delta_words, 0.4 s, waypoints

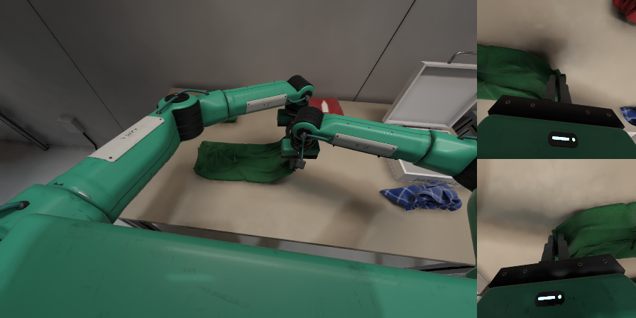R 200 568 367, 6 100 0, -99 6 8, 7. L 206 567 507, 8 100 -3, 99 -8 -7, 6. Base. Head 8 55. Camera 1474, 0 82 57, 100 0 0

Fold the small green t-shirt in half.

R left 48 up 41 away 3 tipright 2 open 1 L left 47 up 40 away 3 tipnear 2 tipright 3 open 1 B500500500
